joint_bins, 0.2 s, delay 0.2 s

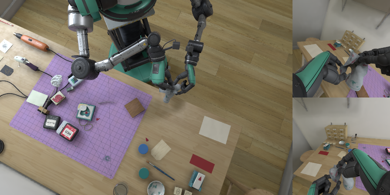R joints 82 23 -66 116 24 -107 129, 552 3 239, 49 42 -76, 66 -75 1, 0, tips 12 42 124, 23 49 125, 6 45 62, -10 43 56, -22 42 51. L joints 32 37 -28 120 39 -46 80, 552 36 161, 18 -87 -46, -98 -21 0, 10, tips 15 -29 124, 15 -64 126, 6 -44 74, -10 -40 66, -22 -39 60. Torso joints 181. Camera 761 -202 1046, -25 10 -96, 39 92 0

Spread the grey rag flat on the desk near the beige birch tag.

128 128 128 128 128 128 128 0 128 128 128 128 128 128 128 128 128 128 128 128 128 128 128 128 128 128 128 128 128 128 2 128 126 129 129 131 128 128 128 128 128 128 128 128 128 128 128
